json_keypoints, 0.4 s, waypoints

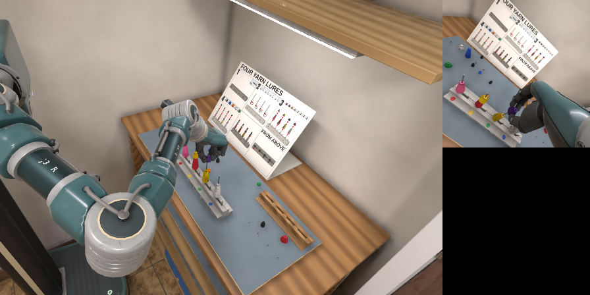R 524 -162 171, 1 -1 -100, 98 22 1, 12, tips 14 31 124, 24 59 126, 6 58 126, -10 41 60, -21 41 55. Camera 239 -706 750, 39 65 -66, 89 -44 10
{"arm": {"points": [523.1, -160.2, 290.7, 508.7, -165.4, 170.6, 540.1, -158.3, 170.8], "thumb": [14.2, 30.9, 124.3], "index": [23.7, 58.8, 125.6], "middle": [6.3, 57.6, 125.9], "ring": [-9.6, 41.3, 60.4], "little": [-21.3, 40.6, 55.0]}}

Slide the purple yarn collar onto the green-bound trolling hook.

{"arm": {"points": [521.8, -159.3, 280.7, 513.5, -163.6, 160.6, 533.0, -159.1, 160.8], "thumb": [14.1, 36.8, 122.7], "index": [23.4, 56.3, 124.6], "middle": [6.2, 54.3, 124.7], "ring": [-9.7, 41.3, 60.4], "little": [-21.0, 40.6, 55.2]}}
